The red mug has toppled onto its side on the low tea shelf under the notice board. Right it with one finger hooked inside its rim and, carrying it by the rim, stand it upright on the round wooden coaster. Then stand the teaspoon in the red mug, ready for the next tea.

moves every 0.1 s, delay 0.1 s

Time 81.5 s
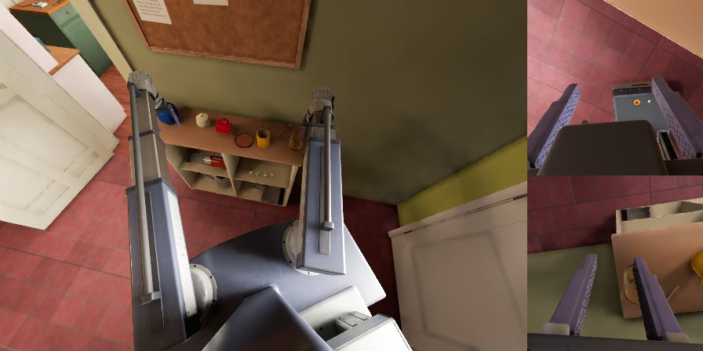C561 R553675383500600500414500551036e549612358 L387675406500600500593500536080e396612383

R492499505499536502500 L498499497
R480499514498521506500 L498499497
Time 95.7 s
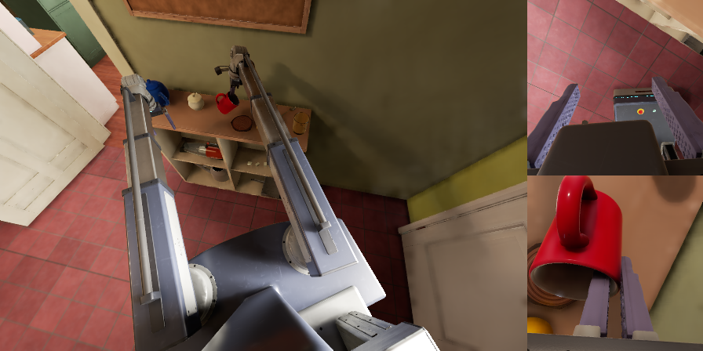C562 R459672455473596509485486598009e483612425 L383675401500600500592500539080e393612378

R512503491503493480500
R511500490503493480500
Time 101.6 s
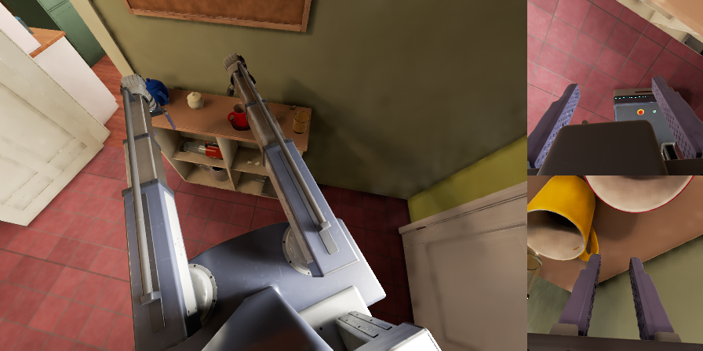C561 R500670447534592520446501584031e490612411 L383675400500600500592500539080e393612378

R557505504496496507500
R555504504496496507500
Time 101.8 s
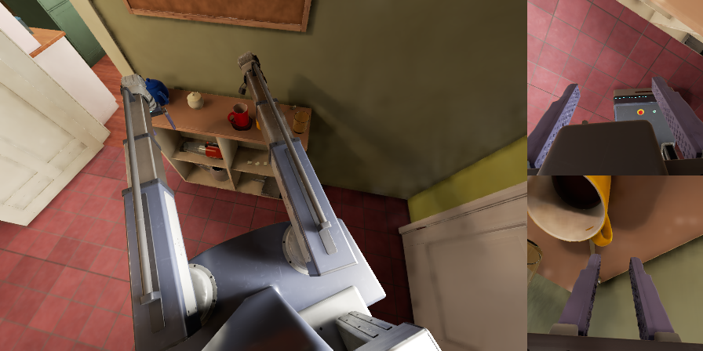C561 R508671448530594519444501583031e496612412 L383675401500600500592500539080e393612378

R545503503496497506500
R532501502498497504500
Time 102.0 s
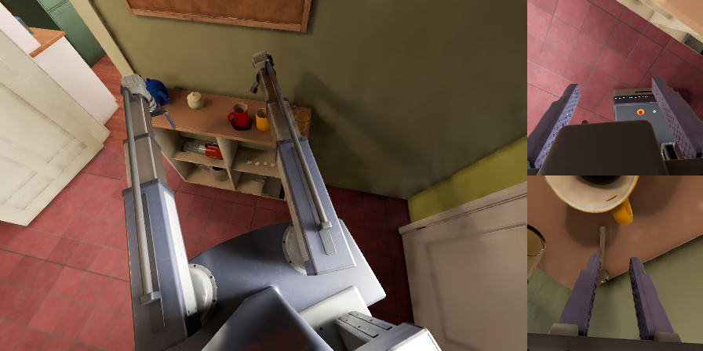C561 R519672449525595517442501581031e508612414 L383675401500600500592500539080e393612378

R516500501499499502500
hold
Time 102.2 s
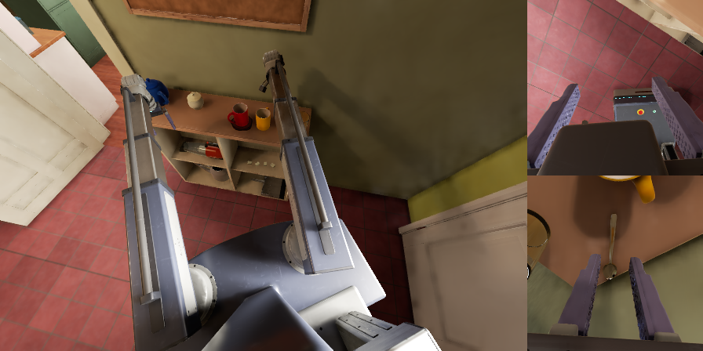C561 R525673450521596516440500580031e515612415 L383675401500600500592500539080e393612378

hold
R500498499
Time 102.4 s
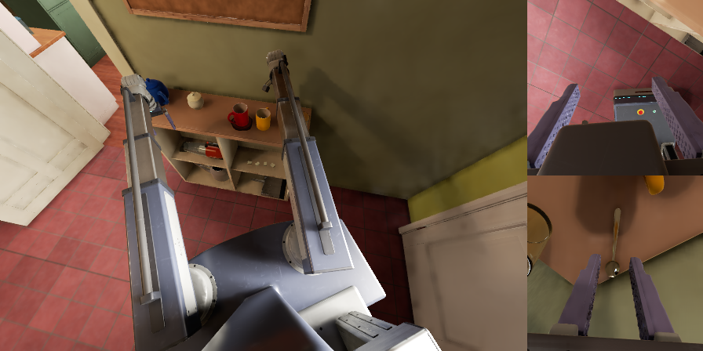C561 R527673450520597515440500580031e517612415 L383675401500600500592500539080e393612378

R500498499
R500500499 L500500499
R500506499e500507500 L500506499e500507499
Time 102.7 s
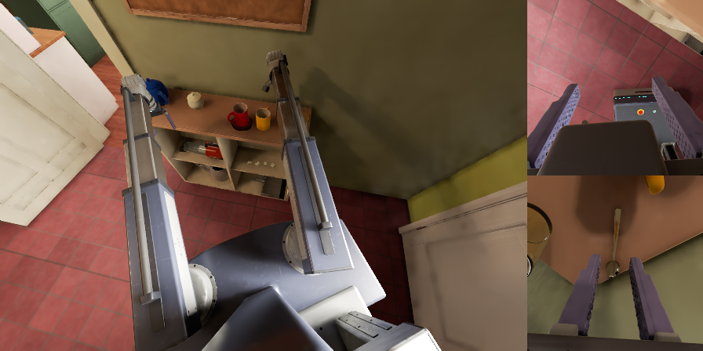C561 R527673450521597515440500580031e517612415 L383675401500600500592500539080e393612378

R500514499e500516500 L500514499e500516499
R500523499e501522501 L500523499e500522499
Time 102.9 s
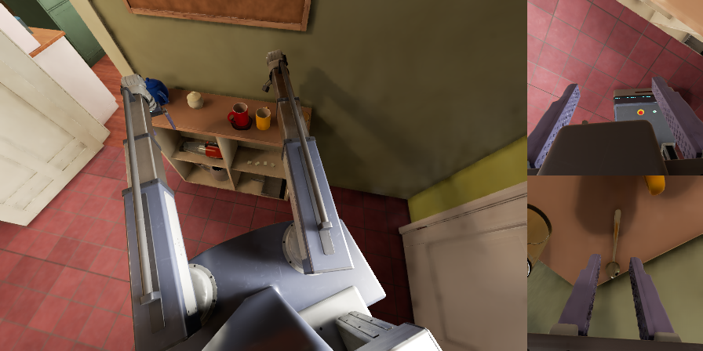C561 R527673450521597515440500580031e517612415 L383675401500600500592500539080e393612378

R500529499e502525502 L500529500e500525499
R500530499e502525502 L500531500e500525500
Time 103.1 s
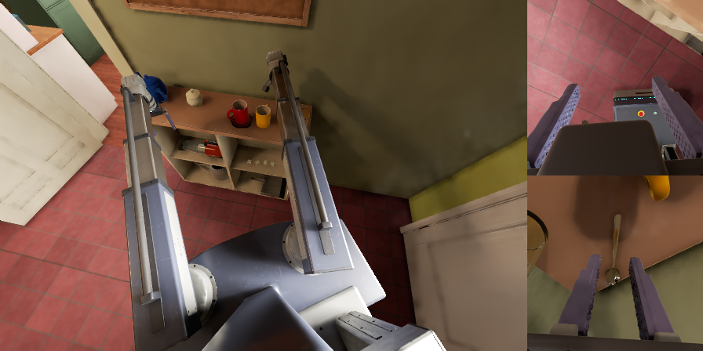C561 R527673450520597515440500580031e517612415 L383675400500600500592500539080e393612378

R500529500e501525502 L500529499e500525499
R500529500e500525501 L500530499e500525499
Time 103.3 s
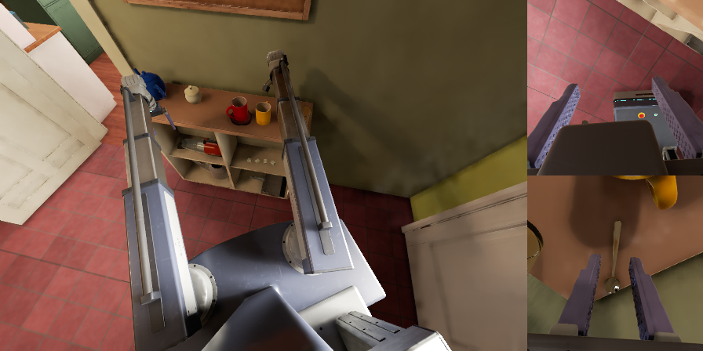C561 R527673450520597515440500580031e518611415 L383675401500600500592500539080e393611378

R500529499e500525501 L500530499e500525499
R500527499e500525500 L500528499e500525499
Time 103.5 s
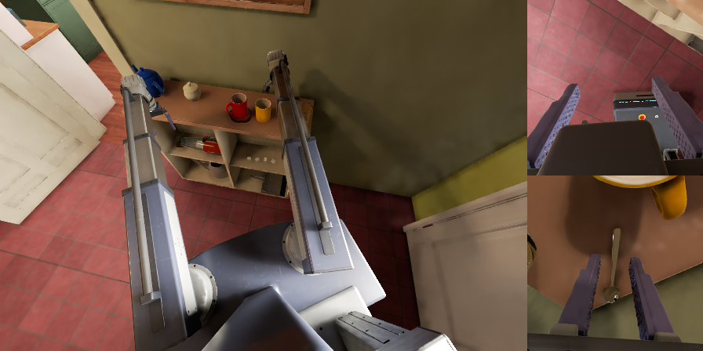C561 R527673450520597515440500580031e518611416 L383675401500600500592500539080e393611378

R500523499e498525498 L500524499e500525499
R500514499e498516499 L500515499e500516499
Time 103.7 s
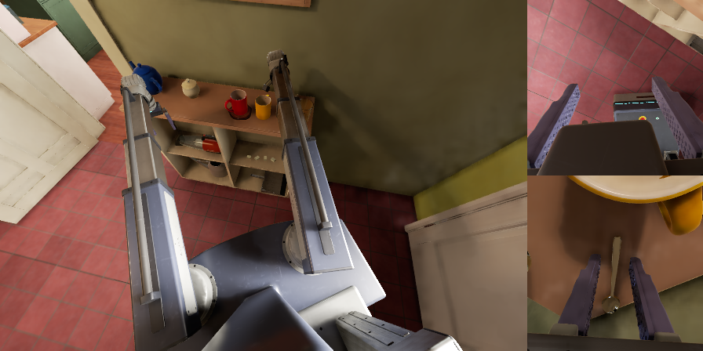C561 R527673450520597515440500580031e517612415 L383675400500600500592500539080e393612378

hold
hold
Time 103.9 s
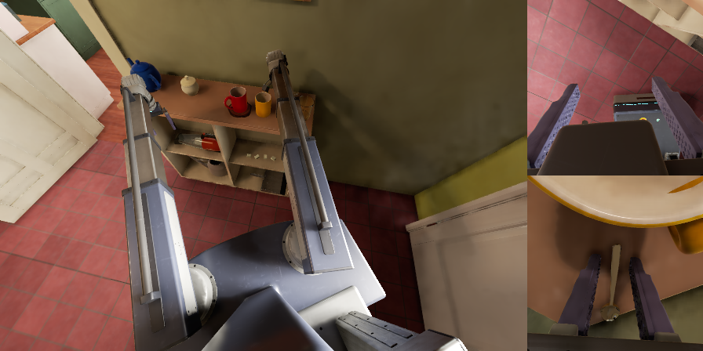C561 R527672450521597515440500580031e517612415 L383675401500600500592500539080e393612378

R501500500
hold
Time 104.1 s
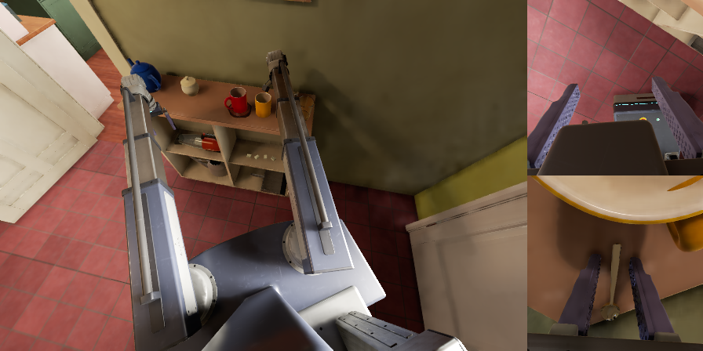C561 R527673450521597515440500580031e517612415 L383675400500600500592500539080e393612378

hold
hold
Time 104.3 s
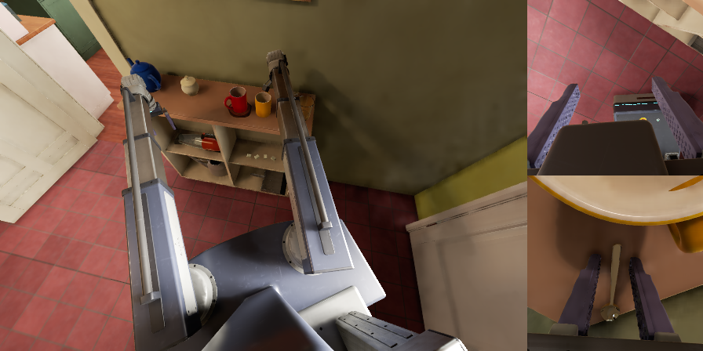C561 R527673450521597515440500580031e517612415 L383675401500600500592500539080e393612378

R500499499500500500469
hold
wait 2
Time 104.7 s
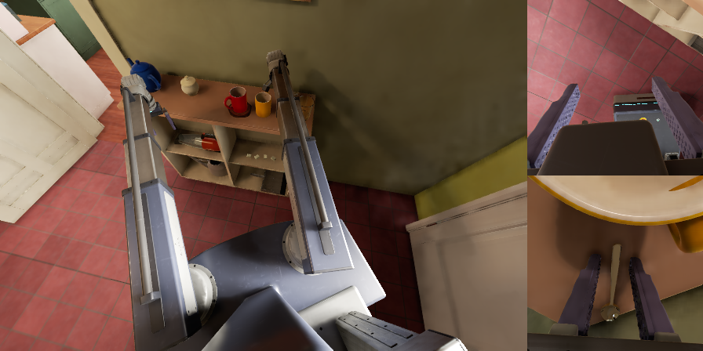C561 R527673450521597515440500580027e517612415 L383675401500600500592500539080e393612378

hold
hold
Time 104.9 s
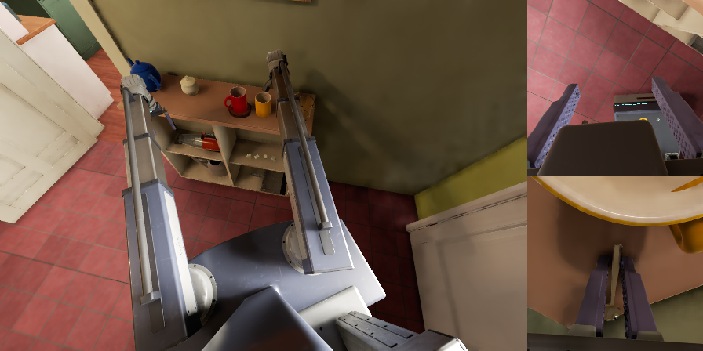C561 R527673450521597515440500580009e517612415 L383675401500600500592500539080e393612378

hold
hold
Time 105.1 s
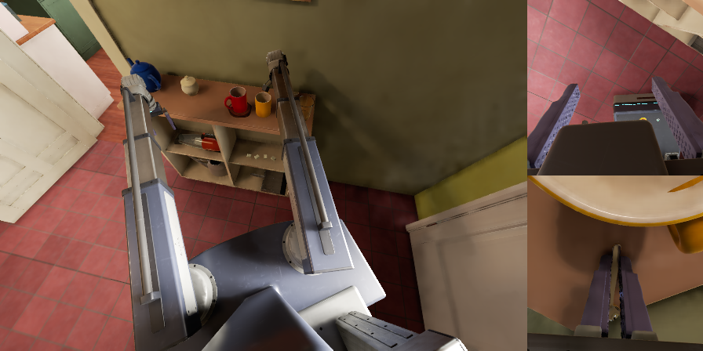C561 R527673450521597515440500580008e517612415 L383675401500600500592500539080e393612378

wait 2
R500498499 L500498500
R500494499e500495500 L500494500e500495500
R500487499e500489500 L500487499e500489500
R500479499e500481500 L500480499e500481500
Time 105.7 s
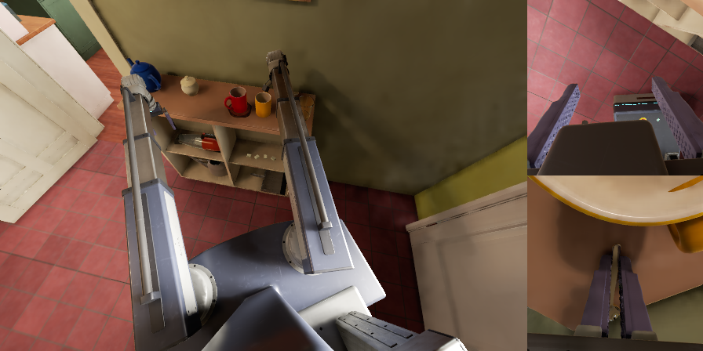C562 R527673450521597515440500580008e517612415 L383675401500600500592500539080e393612378

R500473499e499477499 L500473499e500477500
R500468499e498475498 L500468499e500475500
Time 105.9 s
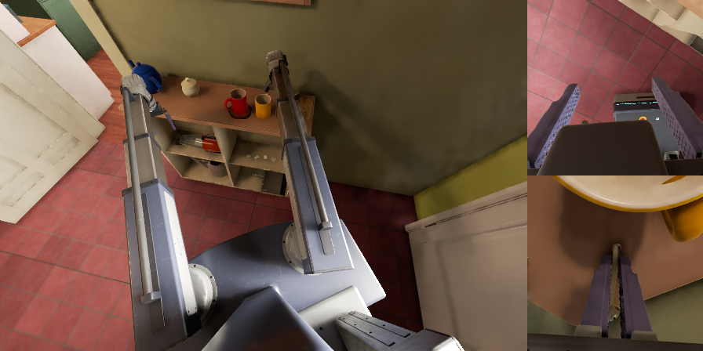C562 R527673450521597515440500580008e517612415 L383675400500600500592500539080e393612378

R500466500e497475498 L500466499e500475500
R500468499e498475499 L500468499e500475500
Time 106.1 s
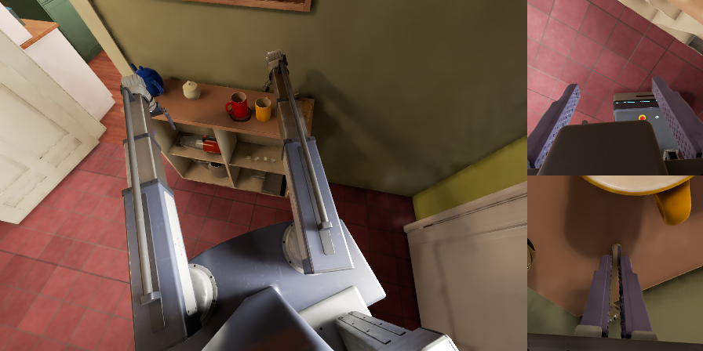C561 R527673450521596516440500580008e517612415 L383675401500600500592500539080e393612378

R500468499e499475499 L500467499e500475500
R500467499e500475499 L500466499e500475500
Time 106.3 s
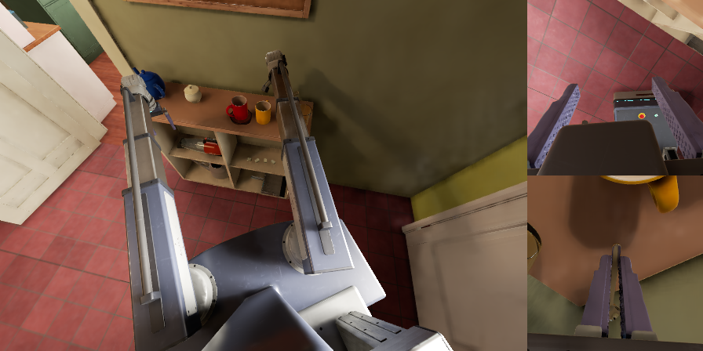C561 R527672450522596516440500580008e516612415 L383675401500600500592500539080e393612378

R501468499e500475500 L500467499e500475500
R501468499e500475500 L500467499e500475500
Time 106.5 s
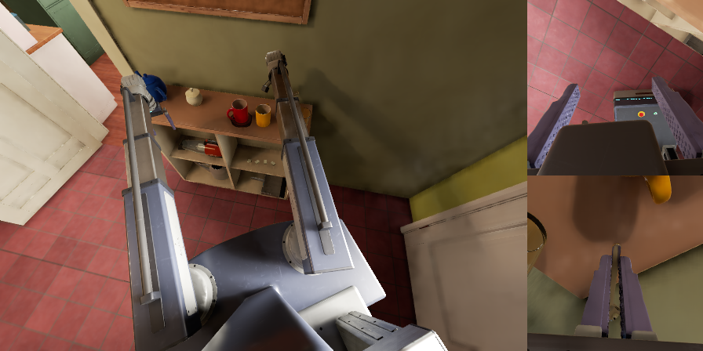C561 R527672450522596516440500580008e516612415 L383675400500600500592500539080e393612378

R500469499e500475500 L500468499e500475500
R500468500e500475500 L501468499e500475500
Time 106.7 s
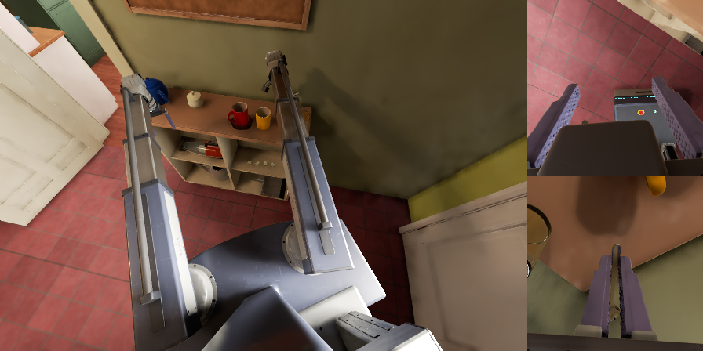C561 R527672450522596516440500580008e517612415 L383675400500600500592500539080e393612378

R500468500e500475500 L500468500e500475500
R500470499e500475500 L500469500e500475500
